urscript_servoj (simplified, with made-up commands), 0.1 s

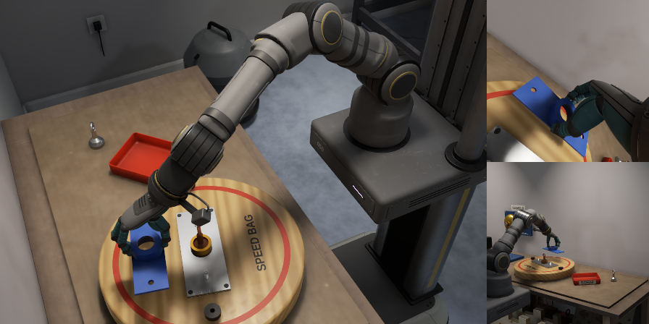R joints 0 44 32 67 -55 51 59, 639 148 1013, -1 0 -100, 97 -24 -1, 44, tips 13 11 104, 18 67 105, 3 68 105. Torso joints 567. Base. Camera 706 725 1752, -28 -65 -70, -91 42 -2
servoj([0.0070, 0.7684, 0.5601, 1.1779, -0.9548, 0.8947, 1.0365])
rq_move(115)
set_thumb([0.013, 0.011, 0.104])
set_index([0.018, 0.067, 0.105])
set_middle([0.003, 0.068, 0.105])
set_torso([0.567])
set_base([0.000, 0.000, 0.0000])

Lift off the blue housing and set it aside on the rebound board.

servoj([-0.0255, 0.8368, 0.4993, 1.2041, -1.0146, 0.8006, 1.1205])
rq_move(161)
set_thumb([0.013, 0.023, 0.103])
set_index([0.018, 0.058, 0.104])
set_middle([0.003, 0.062, 0.104])
set_base([0.000, 0.000, 0.0003])
